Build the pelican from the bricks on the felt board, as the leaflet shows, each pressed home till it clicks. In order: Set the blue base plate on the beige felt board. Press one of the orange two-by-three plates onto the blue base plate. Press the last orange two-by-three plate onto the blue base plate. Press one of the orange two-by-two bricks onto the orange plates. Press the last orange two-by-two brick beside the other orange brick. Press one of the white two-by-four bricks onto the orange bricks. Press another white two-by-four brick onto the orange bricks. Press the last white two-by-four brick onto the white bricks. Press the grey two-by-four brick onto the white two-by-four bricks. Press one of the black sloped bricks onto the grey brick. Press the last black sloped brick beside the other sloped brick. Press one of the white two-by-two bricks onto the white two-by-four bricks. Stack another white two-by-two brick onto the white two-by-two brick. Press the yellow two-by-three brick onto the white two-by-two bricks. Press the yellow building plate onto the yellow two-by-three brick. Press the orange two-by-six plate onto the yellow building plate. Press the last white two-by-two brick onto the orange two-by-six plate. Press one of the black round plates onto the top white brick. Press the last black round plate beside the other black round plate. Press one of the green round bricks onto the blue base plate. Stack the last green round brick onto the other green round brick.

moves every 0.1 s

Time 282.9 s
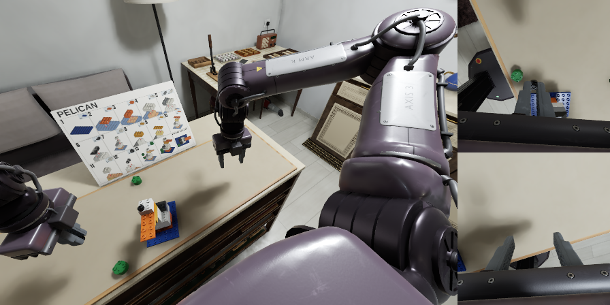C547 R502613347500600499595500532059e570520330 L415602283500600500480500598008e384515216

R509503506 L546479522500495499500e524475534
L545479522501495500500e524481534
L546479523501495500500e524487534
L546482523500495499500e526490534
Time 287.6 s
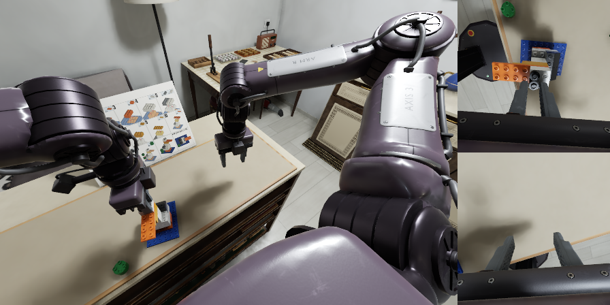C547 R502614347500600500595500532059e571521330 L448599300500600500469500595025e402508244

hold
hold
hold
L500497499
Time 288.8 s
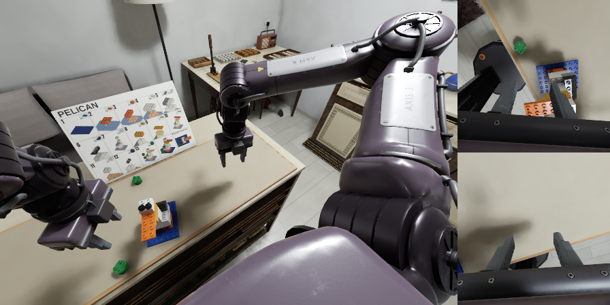C547 R502614347500600500595500532059e571521330 L433598284500600500494500600049e390509223

L476536472500512501500
L481542479500509501500
L490547488500505500500
L497549495
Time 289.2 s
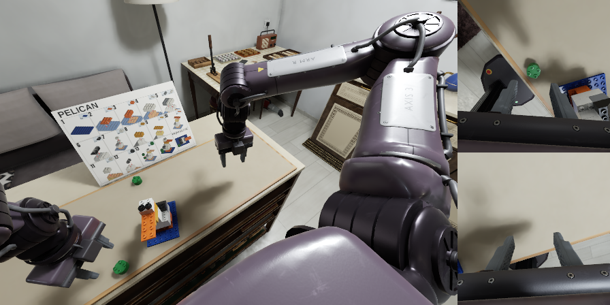C547 R502614347500600500595500532059e571521330 L423618273500600500511500599049e383517219

L500542499
L500530500e495522514
L500515499e496516506
L500504498e498507501
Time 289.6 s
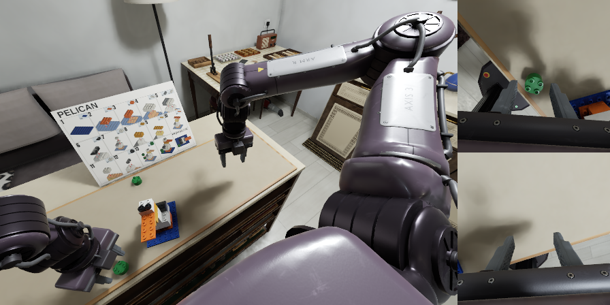C547 R502614347500600500595500532059e571521329 L423632273500600500511500599049e381526224

hold
hold
hold
hold
L501499500
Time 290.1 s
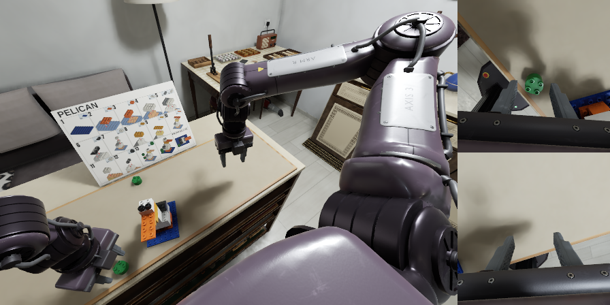C547 R502614347500600500595500532059e571521330 L423632273500600500511500599049e381526224

hold
hold
L501500499
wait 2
L500506499
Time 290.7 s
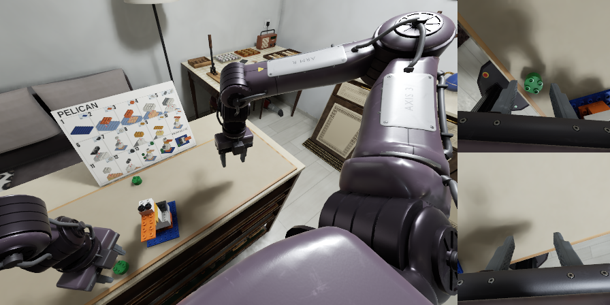C547 R502614347500600500595500532059e571521330 L423632273500600500511500599049e381526224

L500512499
L500513499500501500500
L500511499
L500506499
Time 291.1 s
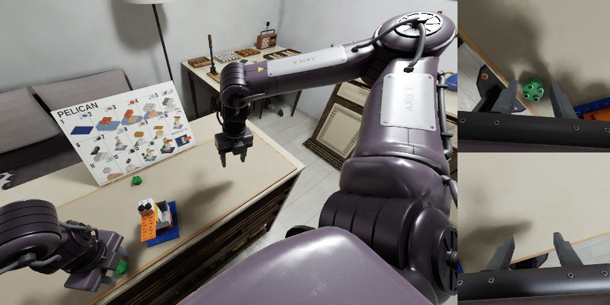C547 R502614347500600500595500532059e571521330 L423638273500600500512500599049e381529226

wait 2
L500499499500500500460
L500499499500500500460
L500499499500500500460
hold
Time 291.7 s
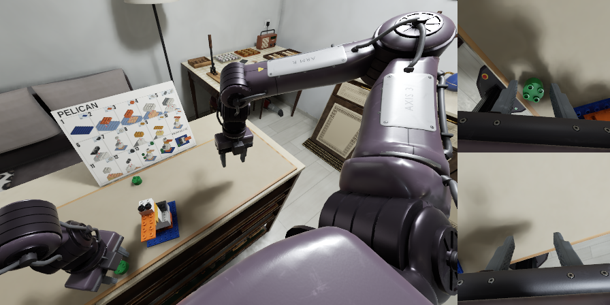C547 R502614347500600500595500532059e571521330 L423638273500600500512500599047e381529226

L501500499500500500460
L501500499500500500468
L500498499
L499487502500501500500
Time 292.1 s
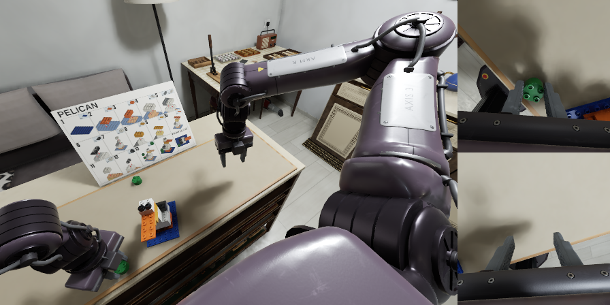C547 R502614347500600500595500532059e571521330 L423637273500600500512500599030e381529227

L497476507500504500500
L491478524500511500500
L485487542500518500500e512489522
L482495552500522500500e516492532
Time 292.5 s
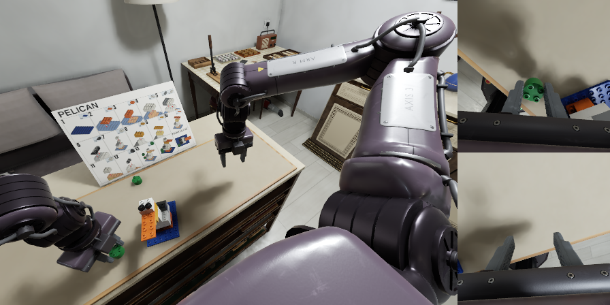C547 R502614347500600500595500532059e571521330 L420630282500600500524500597030e383524230

L483499554501524501500e518497535
L490500554501525501500e521500538
L498500554501525500500e526502542
L513500551501525500500e531503543
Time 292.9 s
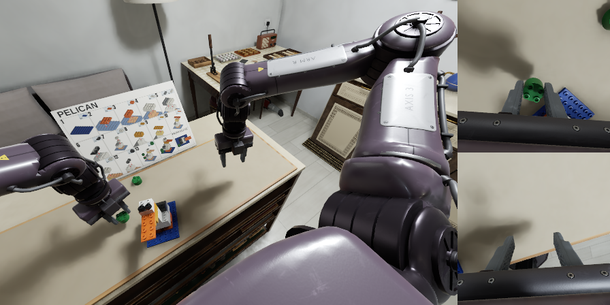C547 R503614347500600500595500532059e571521329 L415629305500600499557500582030e393524246

L526501543501524500500e534503539
L535501520501519500500e525502525
L536502496501512500500
L525506486501506500500
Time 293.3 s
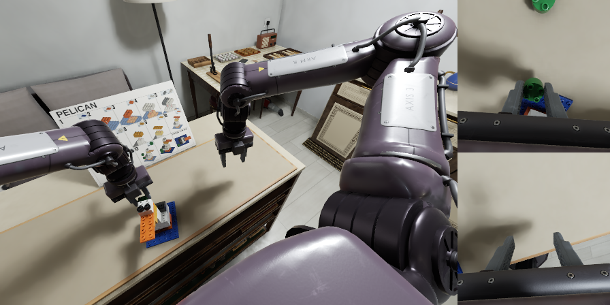C547 R502614347500600500595500532059e571521329 L428630318500600500581500559030e403523256

L511510487
L504508492
hold
hold
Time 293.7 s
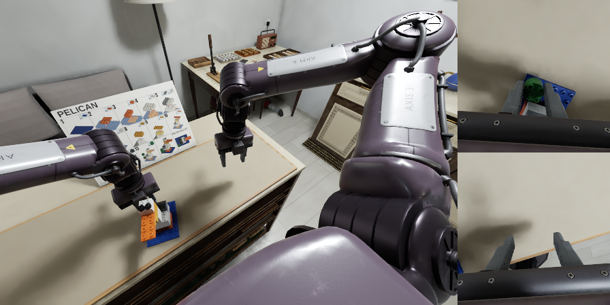C547 R502614347500600500595500532059e571521329 L432633316500600500582500558030e403525257

hold
hold
hold
L498500498
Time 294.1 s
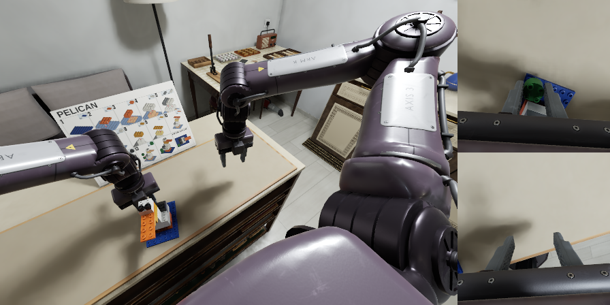C547 R502614347500600500595500532059e571521329 L432633316500600500582500558030e402525257

L498500497
hold
L500499498
hold
hold
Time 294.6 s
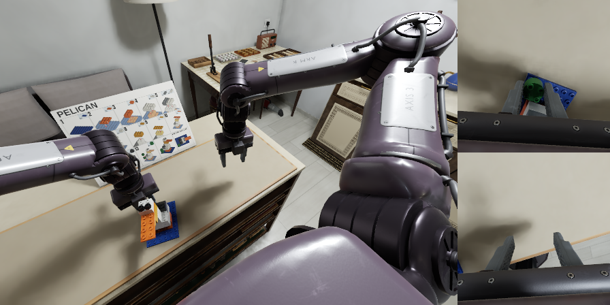C547 R502614347500600500595500532059e571521329 L431633315500600500582500558030e402525256

L500502498
L499505496500499500500
L499505496
L500503497
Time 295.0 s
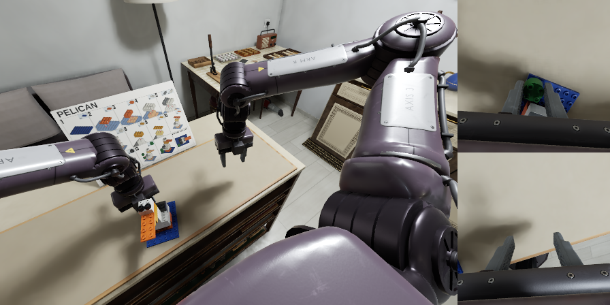C547 R502614347500600500595500532059e571521329 L431635314500600500581500558030e402526257

L502501498
L504501497
L501501497
L498500498
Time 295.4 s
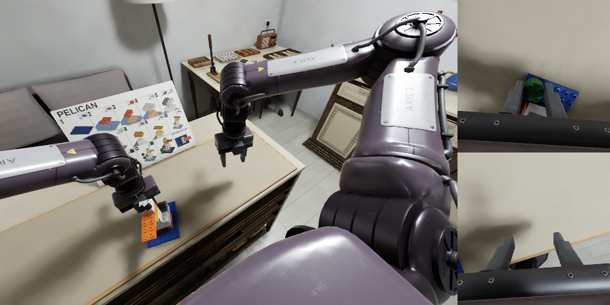C547 R502614347500600500595500532059e571521329 L432635314500600500581500558030e402526257

L498500500
L501500501
L501500500
L500501498
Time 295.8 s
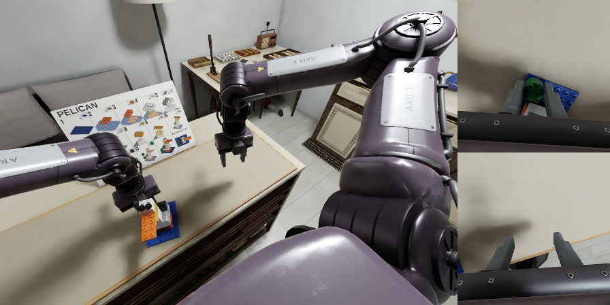C547 R502614347500600500595500532059e571521329 L432635315500600500581500558030e402526257

L499506497
L499511496
L499510497
hold
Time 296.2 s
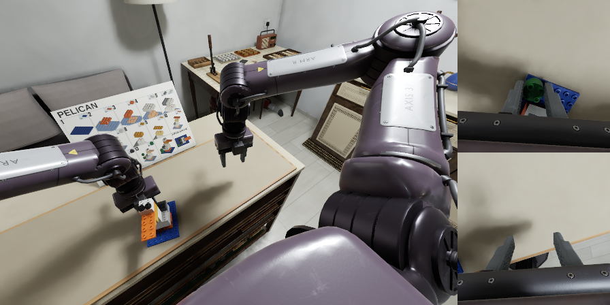C547 R502614347500600500595500532059e570521330 L431636315500600501581500558030e401527258

L499504497
L499501497
L499500498
hold
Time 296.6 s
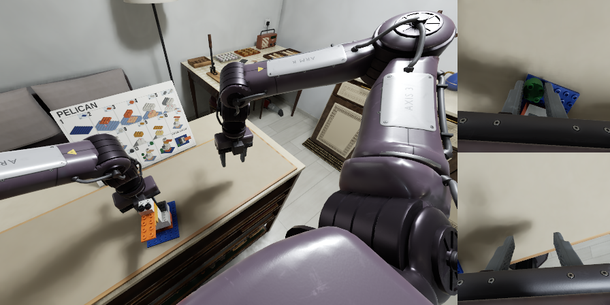C547 R502614347500600500595500532059e570521329 L432636314500600500581500558030e402527257

hold
hold
L500500498500500500519
hold
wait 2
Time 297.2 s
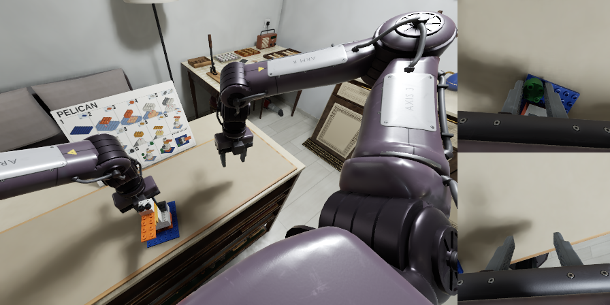C547 R502614347500600500595500532059e571521329 L432636314500600500581500559038e402527257

hold
hold
L499497499
L498488501500499500500
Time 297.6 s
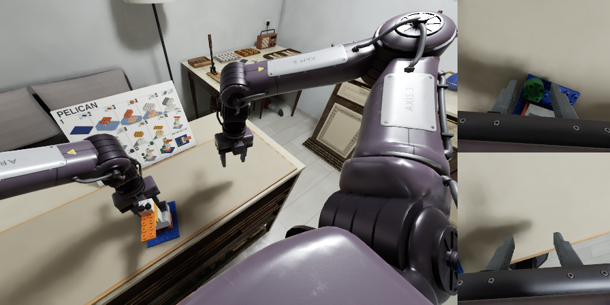C547 R502614347500600500595500532059e571521329 L431635314500600500581500559049e402527257

L495479505500496500500
L484481519500486500500
L474488532500477500500
L469494538500474500500
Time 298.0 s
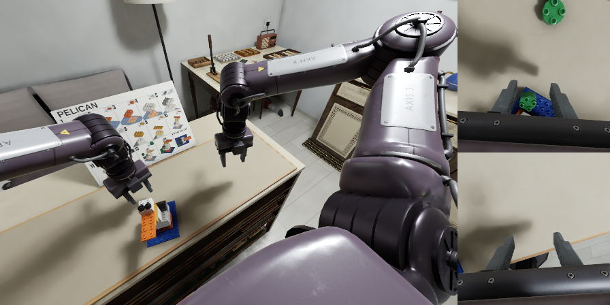C547 R502613347500600500595500532059e571521330 L423628325500600500564500577049e403526258

L467497539500473500500e519515521
L468498538500473500500
L470498535501475501500
L478505526501481501500
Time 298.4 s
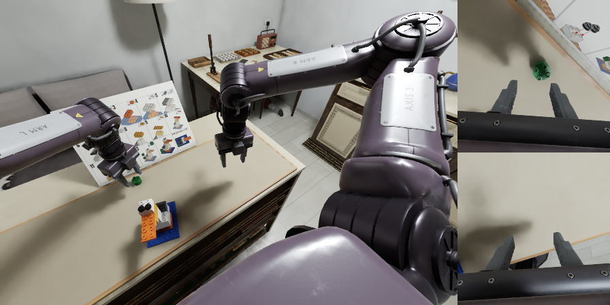C547 R503614347500600500595500532059e571521329 L410628341500600500530500595049e412534267

L486512516501488500500
L493510506
L497503500
R500499498
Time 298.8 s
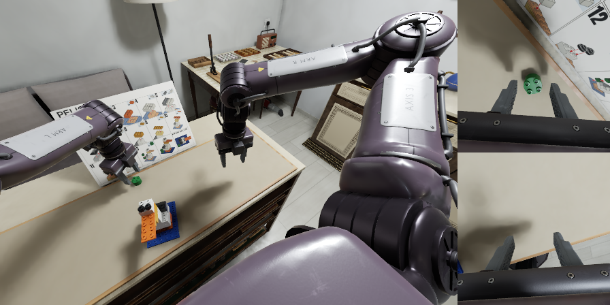C547 R502614347500600500595500532059e571521329 L407632344500600500524500597049e417540271

hold
L500500498500499500500
L500500498
L500500497500495500500
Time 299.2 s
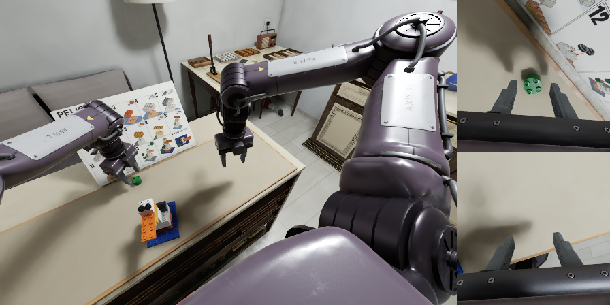C547 R503614347500600500595500532059e571521329 L407632345500600500522500598049e418541271

L500500497500484500500
L500500496500474500500
L501501495500469500500
L500502495500468500500
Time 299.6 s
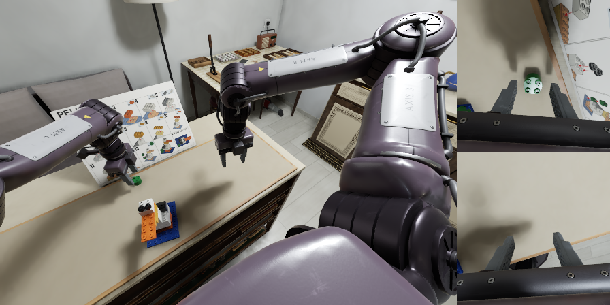C547 R503614347500600500595500532059e571521329 L408632344500600500482500598049e417543271

L500504496500470500500
L501508496500477500500
L501512497500489500500
L500512496
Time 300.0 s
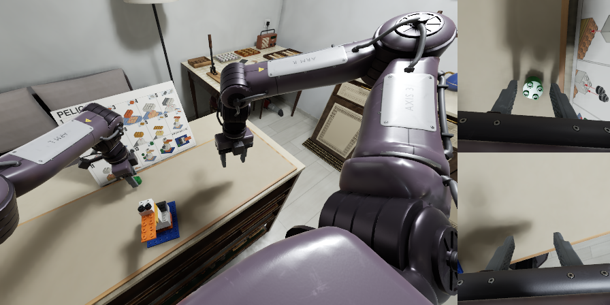C547 R503614347500600500595500532059e571521329 L408637344500600500457500590049e417547271

L501506497
hold
hold
L500499497
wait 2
L500499496
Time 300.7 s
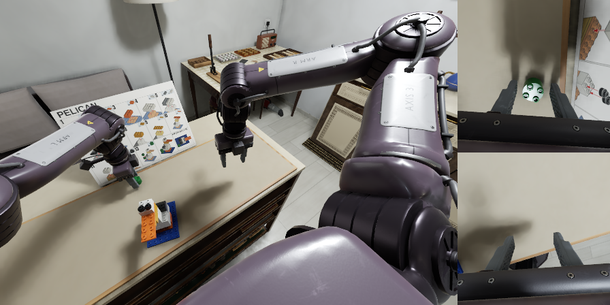C547 R503614347500600500595500532059e571521329 L408638344500600500457500590049e417548271

L501499496
hold
hold
L500499497500500500460
L500499497500500500460
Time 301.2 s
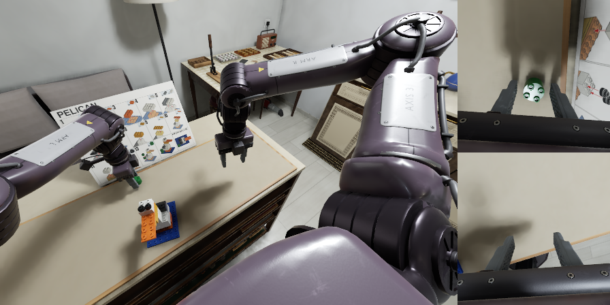C547 R503614347500600500595500532059e571521329 L408638343500600500457500590049e416548271

L500500497500500500460
hold
L500499497501500500460
hold
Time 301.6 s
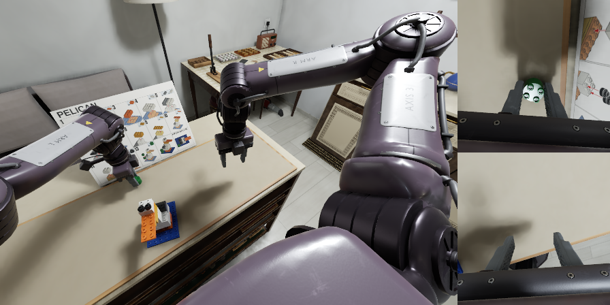C547 R503614347500600500595500532059e571521329 L408638343500600500457500590030e416548271

L500498497500500500500
L502487496500502500500
L504475493500505500500
L509475485500515500500
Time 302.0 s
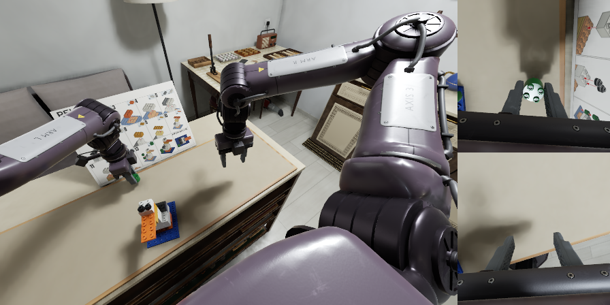C547 R503614347500600500595500532059e571521329 L409631342500600500463500593030e414544269

L516483477500527500500
L520490473500533500500
L520495473500534500500
L520497474499533500500
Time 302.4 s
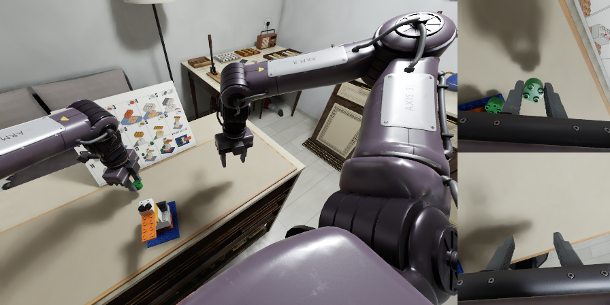C547 R503614347500600500595500532059e571521329 L417627332500600501512500599030e404535262

L521497475499533500500
L520497475500533500500e494485490
L520497474500533499500
L519496474500532499500
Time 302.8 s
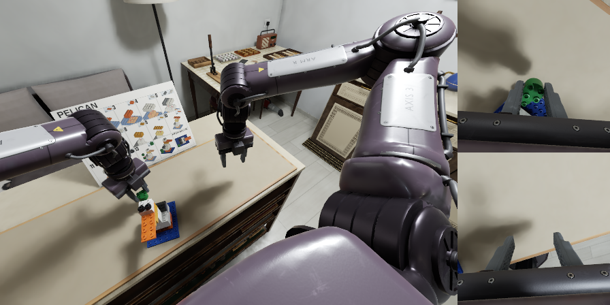C547 R503614347500600500595500532059e571521329 L426626321500600500558500581030e400529257

L518497476500530500500
L513503483500522500500
L507509490499513500500
L503507495499506499500
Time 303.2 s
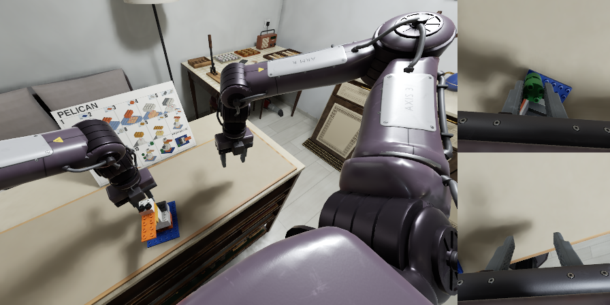C547 R502614347500600500595500532059e571521330 L431628315500600500579500561030e399527255

hold
L500500498
hold
hold
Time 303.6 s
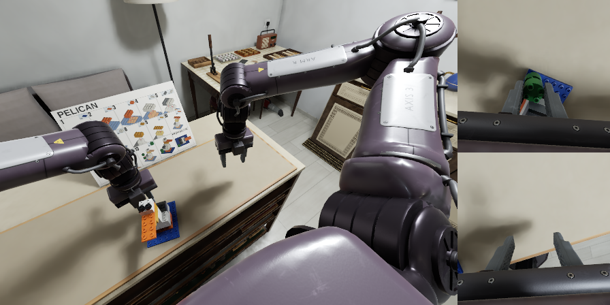C547 R503614347500600500595500532059e571521329 L431629315500600500580500560030e399527255

hold
hold
L500499500
hold
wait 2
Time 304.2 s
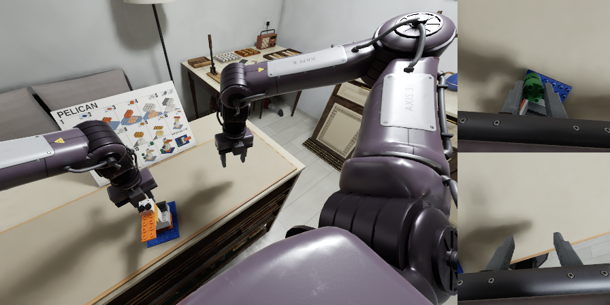C547 R503614347500600500595500532059e571521329 L431628315500600499580500561030e399527255

L501502497501499501500
L502504496
L502505496500499500500
L500504497
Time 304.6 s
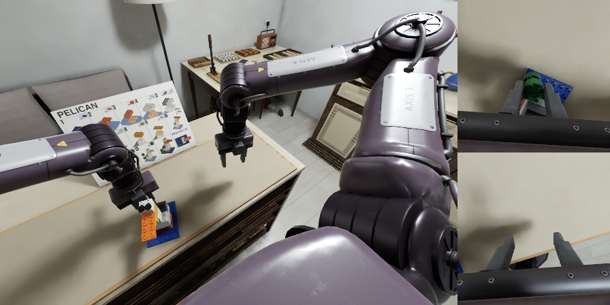C547 R503614347500600500595500532059e571521329 L432630314500600500579500562030e399528255

L498502497
L496500497
L496500498
hold
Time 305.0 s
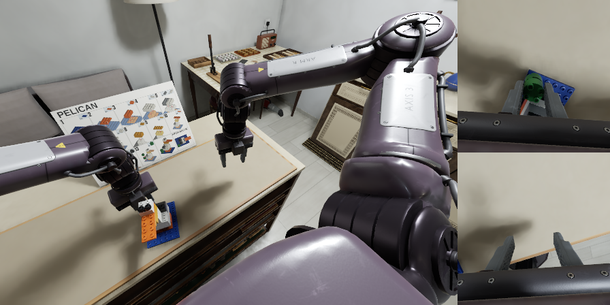C547 R502614347500600500595500532059e571521329 L431631314500600500579500562030e399528255

L500500500
L502501500
L502505499
L501510498
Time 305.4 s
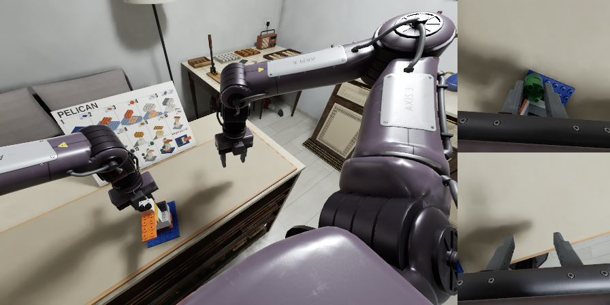C547 R503614347500600500595500532059e571521330 L431631314499600500579501562030e399529256

L501510498
L501507498
L501503499
L501500499
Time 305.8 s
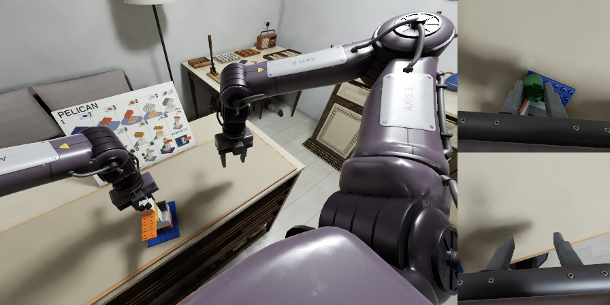C547 R502614348500600500595500532059e570521330 L431632315499600500579500562030e399529256

L501499499
hold
hold
hold
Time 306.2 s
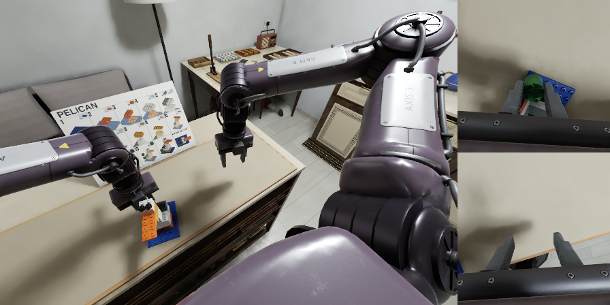C547 R503614347500600500595500532059e571521329 L432631314499600500579500562030e399529255

hold
hold
L500499499500500500529
hold
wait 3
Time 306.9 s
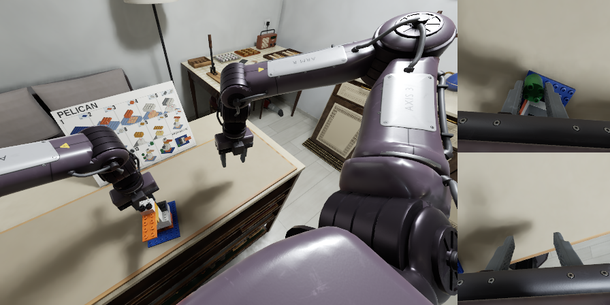C547 R503614347500600500595500532059e571521329 L432632314499600500579501562038e399529256

hold
hold
hold
L498493500
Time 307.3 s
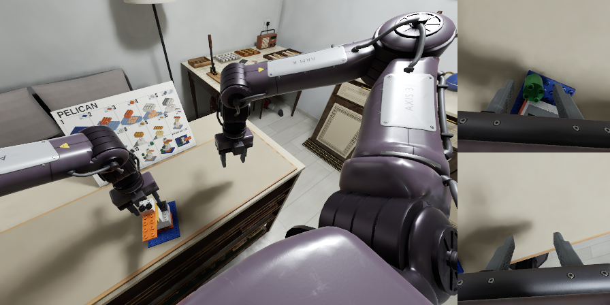C547 R503614347500600500595500532059e571521329 L432631314500600500579501562059e399529256

L497481502
L491472511e506486499
L481470524e512486504
L474471534e518491511
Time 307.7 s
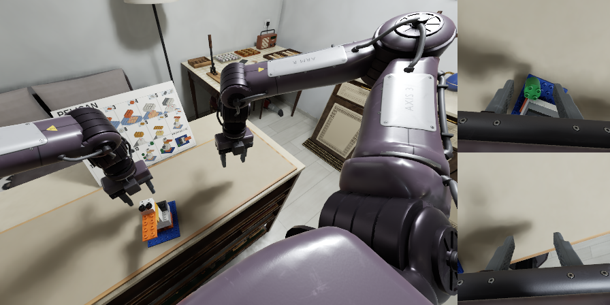C547 R503614347500600500595500532059e571521330 L427621320500600500579500562059e401524256

L471474538e522496516
L474478535e524499518
L479481527
L486487516501500500500
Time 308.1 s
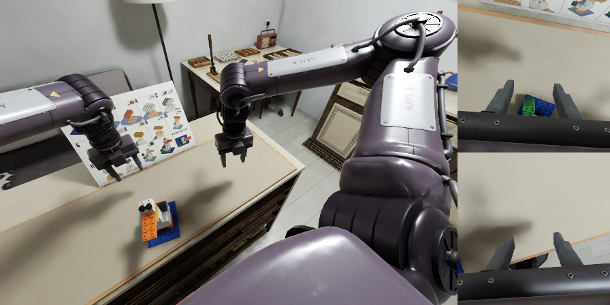C547 R503614347500600500595500532059e571521329 L416611335500600499579500562059e411522262

L494494506
hold
hold
hold
hold
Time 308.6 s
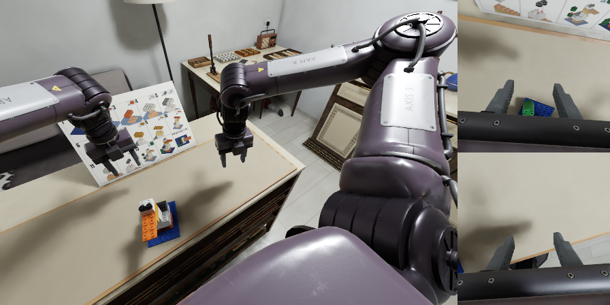C547 R503614347500600500595500532059e571521329 L415610338500600500579500562059e412522263

hold
L499500497
hold
hold
L500500498
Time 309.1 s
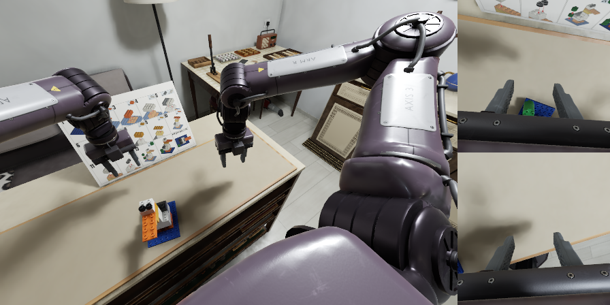C547 R503614347500600500595500532059e571521329 L415610337500600500579500562059e412522263

hold
hold
hold
hold
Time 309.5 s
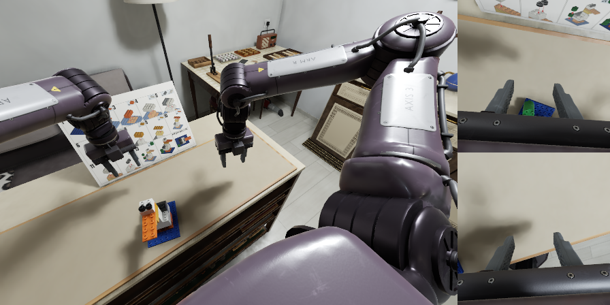C547 R503614347500600500595500532059e571521329 L415610337500600500579500562059e412523263

hold
hold
